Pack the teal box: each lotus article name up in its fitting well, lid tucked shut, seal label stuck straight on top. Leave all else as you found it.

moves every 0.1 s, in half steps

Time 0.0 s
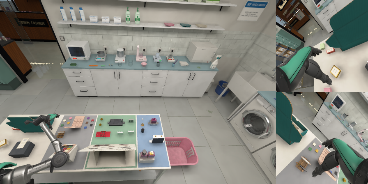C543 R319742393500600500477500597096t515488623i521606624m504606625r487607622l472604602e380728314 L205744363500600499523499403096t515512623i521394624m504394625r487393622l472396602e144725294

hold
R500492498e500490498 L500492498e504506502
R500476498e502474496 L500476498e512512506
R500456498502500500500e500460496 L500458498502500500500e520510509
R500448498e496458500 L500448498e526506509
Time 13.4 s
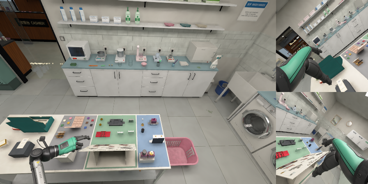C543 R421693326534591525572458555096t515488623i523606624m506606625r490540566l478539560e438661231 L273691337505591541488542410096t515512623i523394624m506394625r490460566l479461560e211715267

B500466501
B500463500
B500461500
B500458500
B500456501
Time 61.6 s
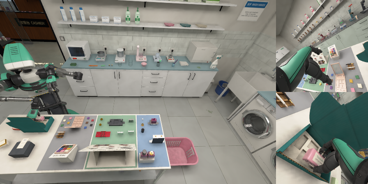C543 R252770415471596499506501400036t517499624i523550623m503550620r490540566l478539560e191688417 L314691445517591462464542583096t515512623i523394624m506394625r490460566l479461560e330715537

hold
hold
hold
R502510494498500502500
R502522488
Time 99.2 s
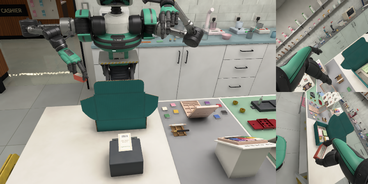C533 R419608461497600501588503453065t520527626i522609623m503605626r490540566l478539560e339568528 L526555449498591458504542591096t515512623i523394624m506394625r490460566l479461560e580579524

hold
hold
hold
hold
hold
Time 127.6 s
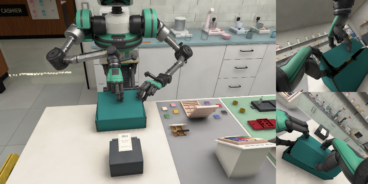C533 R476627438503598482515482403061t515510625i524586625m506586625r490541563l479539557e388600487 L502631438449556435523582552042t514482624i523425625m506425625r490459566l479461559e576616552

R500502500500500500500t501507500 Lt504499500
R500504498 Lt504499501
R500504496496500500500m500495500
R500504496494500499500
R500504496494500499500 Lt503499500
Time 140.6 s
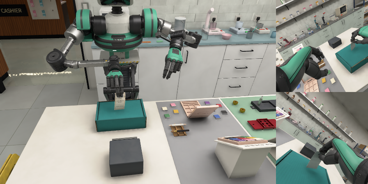C533 R478619428509573432510432428000t515545623i524554625m506558624r490543556l478542551e385604490 L532605452472593477502525597041t515481624i523425625m506425625r490459566l479461559e589593556

hold
R500500496496504498500
R501500494491508493500
R501504490487510489500
R499504488485512486500
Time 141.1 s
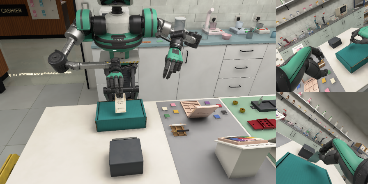C533 R478619426509568427502427432000t515545623i524554625m506558624r490543556l478542551e387606490 L532605452472593477502525597041t515481624i523425625m506425625r490459566l479461559e589593556

R500504486483514486500
R500504486483516486500
R502504486483516486500
R502502486483514486500
R501502488485512488500
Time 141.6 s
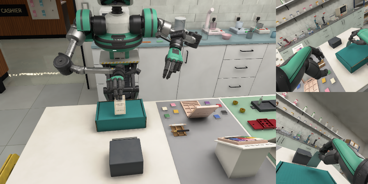C533 R478619422507556418485419443000t515545623i524554625m506558624r490543556l478542551e393611491 L532605452472593477502525597041t515481624i523425625m506425625r490459566l479461559e589593556

R499502492489510493500
hold
R500500498498502498500
hold
hold
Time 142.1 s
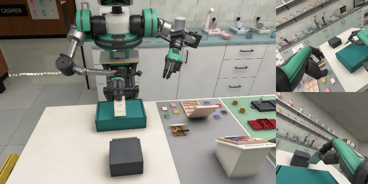C533 R478619421506553415481417447000t515545623i524554625m506558624r490543556l478542551e395612492 L532605452472593477502525597041t515481624i523425625m506425625r490459566l479461559e589593556

hold
hold
hold
hold
hold
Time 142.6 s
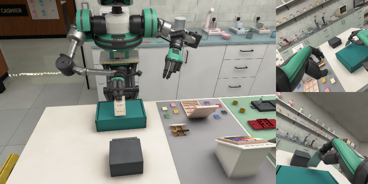C533 R478619421506553415481417447000t515545623i524554625m506558624r490543556l478542551e395612492 L532605452472593477502525597041t515481624i523425625m506425625r490459566l479461559e589593556

hold
R501502506
R503504510
R502506516e498500498
R500504518502500500500
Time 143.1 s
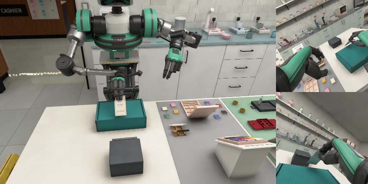C533 R478620423506553415481417447000t515545623i524554625m506558624r490543556l478542551e396612492 L532605452472593477502525597041t515481624i523425625m506425625r490459566l479461559e589593556

R498504520
R496504518504500500500
R496508518
R498510516504500500500
R498514514506500501500
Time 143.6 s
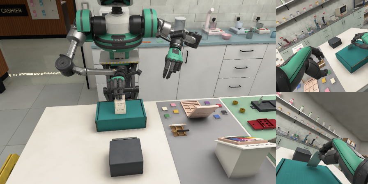C533 R477622427506556417481419444000t515545623i524554625m506558624r490543556l478542551e394614493 L532605452472593477502525597041t515481624i523425625m506425625r490459566l479461559e589593556

R499514512506500501500
R499514510508500501500
R499512512508500501500
R499512512510500501500
R499512512510500503500
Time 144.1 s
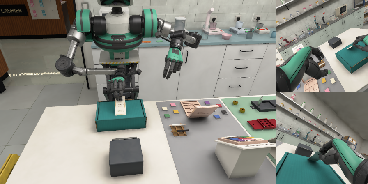C533 R477626430505562421482423439000t515545623i524554625m506558624r490543556l478542551e394615494 L532605452472593477502525597041t515481624i523425625m506425625r490459566l479461559e589593556

R499508506
R500502502502500500500
Rt502506498m500497498
hold
hold
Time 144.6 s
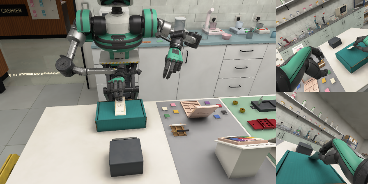C533 R477627431505563422482424437000t515545623i524554626m506558623r490543556l478542551e394615494 L532605452472593477502525597041t515481624i523425625m506425625r490459566l479461559e589593556

R499506506504500500500
R499512510508500501500
R497518512510500501500
R497518508510500501500
R497520508510500501500e500500500
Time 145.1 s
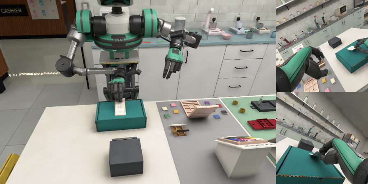C533 R477631433504568427483428432000t515545623i524554626m506558623r490543556l478542551e393616495 L532605452472593477502525597041t515481624i523425625m506425625r490459566l479461559e589593556

R499518506510500501500
R500518504510500501500
R500516502510500501500
R500510502
hold
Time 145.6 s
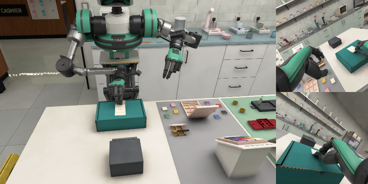C533 R476635434504573432483433428000t515545623i524554626m506558623r490543556l478542551e393617495 L532605452472593477502525597041t515481624i523425625m506425625r490459566l479461559e589593556

hold
hold
R497492488522494504500t501503499i499498499m500499500
R495486475543488509500t501500500i500499500m500499500
R495484469561482511500t500499500i500501500m500501500e491462475
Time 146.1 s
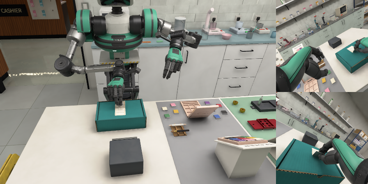C533 R476634432504584447490447416000t517544624i524555626m506558624r490543556l478542551e392615494 L532605452472593477502525597041t515481624i523425625m506425625r490459566l479461559e589593556

R497494472569480512500t499498500i500502500m500502500e503458470
R501500474575480512500t499498500i500502500m500504500e518458468
R503508476577478513500t498496500i500503500m500504500
R504512480573478512500t498486501i500509499m500509501r500500503l501498502
R506514485565480509500t498476501i501516499m500515502r500499504l501498503
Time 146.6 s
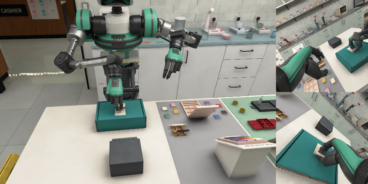C533 R477635428499600506509506401015t515535624i524563625m506567624r490542558l479540552e398605487 L532605452473593477502525597041t515481624i523425625m506425625r490459566l479461559e589593556

R505506492542488505500t498470499i499518499m500518501r500497504l500498505
R500502502t499469497i500521500m500520501r500499505l500499504
R497504506t500482499i500524500m500524500r500499505
R497508506t501496501i500521499m500522500r500500504l501500502
R498510504t501504502i500516499m501519500
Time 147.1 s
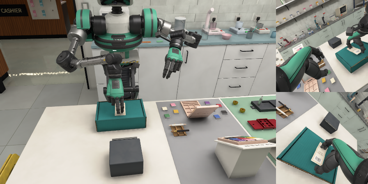C533 R477634429498598518513518402070t515504624i523589624m506591624r490540565l479539558e402603485 L532605453472593476502525597041t515481624i523425625m506425625r490459566l479461559e589593556

R496510504502500502500m501514500r500500502l500500502
R496510504r500500501
R498510504i500502501m501511501
R498510504i500499501m500509501
R497510506i500497501m500507501
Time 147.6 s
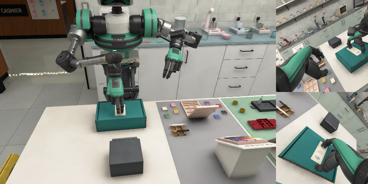C533 R477634431498598517513517402073t515508624i523595625m506597624r490540566l478539559e401603485 L532605453472593476502525597041t515481624i523425625m506425625r490459566l479461559e589593556

R497510506i501494501m500506501
R497510506i500493501m500504502
Ri500494500m500502502
Rm500500502
Rm500498501
Rm500497501
Rm500496501
Rm500495501
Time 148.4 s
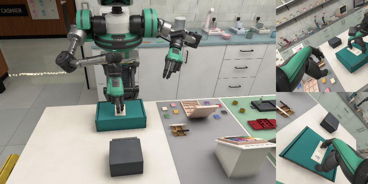C533 R477633431498599517513517402069t515508624i524586625m507598625r490540566l478539559e401603485 L532605452472593477502525597041t515481624i523425625m506425625r490459566l479461559e589593556

R498512504m500494501
Rm500493501
Rm500492501
hold
Rm499492501
Rm499491501
hold
Rm499490501
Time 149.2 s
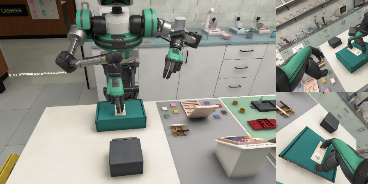C533 R477633431498599517513517402068t515508624i524586625m506595625r490540566l478539559e401603485 L532605452472593477502525597041t515481624i523425625m506425625r490459566l479461559e589593556

R497510506
R497502506m499490500
R500494500500502500500m500493500
R504498486488502499500m500495500
R505504474476502497500m500503500
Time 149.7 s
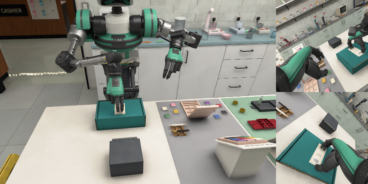C533 R477633430498599512512513402063t515508624i524586625m506585626r490540566l478539559e401603485 L532605452472593477502525597041t515481624i523425625m506425625r490459566l479461559e589593556

R502512478478502498500m500504500
R499510488486502496500m500502500
R498508496m500499500
Rm500497500
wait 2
Rm501498500
R500504500
hold
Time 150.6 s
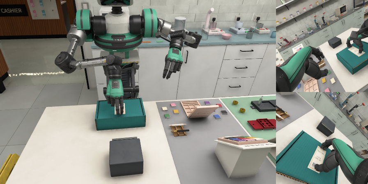C533 R477635427500600504511504401063t515508624i524586625m507586625r490540566l478539559e399605486 L532605452472593477502525597041t515481624i523425625m506425625r490459566l479461559e589593556

R502506502m500498500
R502506502500500500500
R502508504498500500500
R500508504494500499500
R500506504492500499500
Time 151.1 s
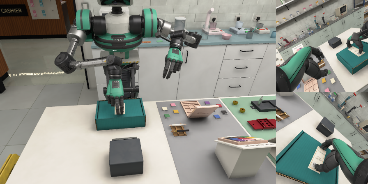C533 R477636427500600500511500401063t515508624i524586625m506586625r490540566l478539559e398605487 L532605452472593477502525597041t515481624i523425625m506425625r490459566l479461559e589593556

R500506504492498499500
R500506502
R500506502
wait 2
Rt499503500i500496500m500499500
R500506500504500500500t500509500i500490500
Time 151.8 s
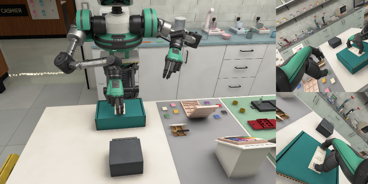C533 R477636427500600497512497401062t515508624i524585625m506586625r490540566l478539559e397606487 L532605452472593477502525597041t515481624i523425625m506425625r490459566l479461559e589593556

R500508500508500501500t500512500i500487500m501500500
Rt500511500i500499500
Rt500510500i500501500m500501500
Rt500510500
R500510502t500509500
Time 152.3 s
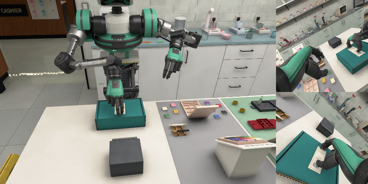C533 R477636427500600499511499401046t515524625i524583625m506586625r490540566l478539559e398606487 L532605452472593476502525597041t515481624i523425625m506425625r490459566l479461559e589593556

Rt500510500
Rt500505498i500496500m500496500
Rt502517493i499488499m500488499r500500497l501500498
Rt503528486i499480498m499481497
R500508504t503527486i499480497m499481496r500500497l501501497
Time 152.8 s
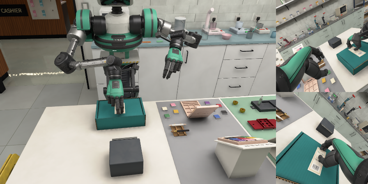C533 R477636426500600499512499401015t517547618i523575625m506578624r490540564l479539558e398606487 L532605452472593477502525597041t515481624i523425625m506425625r490459566l479461559e589593556

Rt502514493r500500497
R500498500500500500500t500502500m500497499r500500497l501500498
Rt500497502i499496499r500500497l500500498
Rt500498501r500500497l500500498
Rl500500498
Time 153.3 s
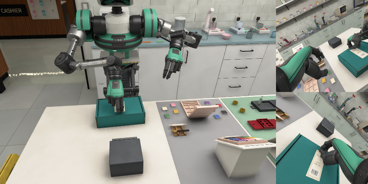C533 R477636426500600499512499401000t518558612i522565623m506566621r490540560l479540554e398606487 L532605452472593477502525597041t515481624i523425625m506425625r490459566l479461559e589593556

Rr500501497l500501498
Rl500500498
R498478500t499494503i500499500m500502501r500501500l501500500
R498450502t498477510i501507502m501507503r500499504l500500502
R484426518496498500500t497462511i501514502m501512503r500499507l500499505
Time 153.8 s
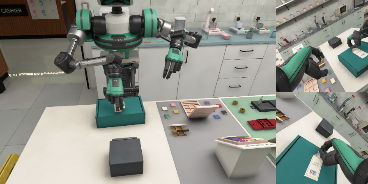C533 R477632426500600499511499401003t517550616i522566624m506569623r491541559l479540553e398605486 L532605452472593477502525597041t515481624i523425625m506425625r490459566l479461559e589593556

R463422542492494499500t498464508i501514502m501511503
R439430562488492497500t499477503r500500504
R427444576486492496500l500500502e406494530
R420456586484490496500r500500502
R420460588484490498500l500500502
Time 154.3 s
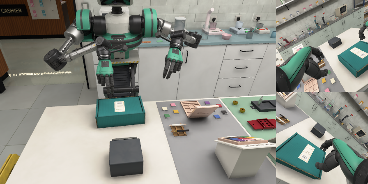C533 R463616441503599488518487402051t515514624i524580626m507580626r491540565l479539558e380602491 L532605452472593477502525597041t515481624i523425625m506425625r490459566l479461559e589593556

R420460588484490498500t500499500
R420460584486490498500
R441470564490492499500
R470486533
R493498509500498500500
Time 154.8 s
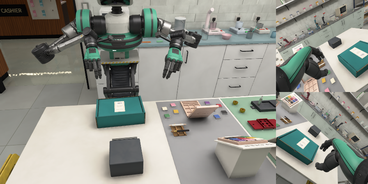C533 R448608458506597477524476406052t515513624i523580626m507580626r491540566l478539559e360598504 L532605452472593476502525597041t515481624i523425625m506425625r490459566l479461559e589593556

hold
hold
hold
hold
hold
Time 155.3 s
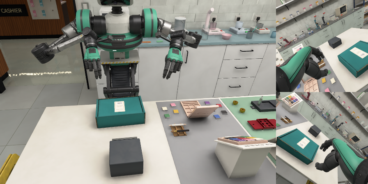C533 R448608458506597477524476406052t515513624i523580626m507580626r491540566l478539559e360598504 L532605452472593477502525597041t515481624i523425625m506425625r490459566l479461559e589593556

hold
hold
hold
hold
hold
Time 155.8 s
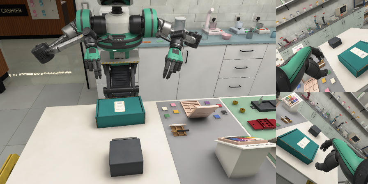C533 R448608458506597477524477406052t515513624i523580626m507580626r491540566l478539559e360598504 L532605452472593477502525597041t515481624i523425625m506425625r490459566l479461559e589593556

hold
hold
hold
hold
hold
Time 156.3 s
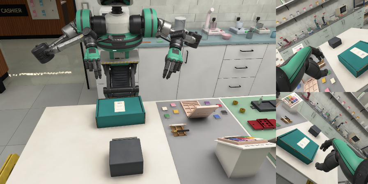C533 R448608458506597477524477406052t515513624i523580626m507580626r491540566l478539559e360598504 L532605452472593477502525597041t515481624i523425625m506425625r490459566l479461559e589593556

done
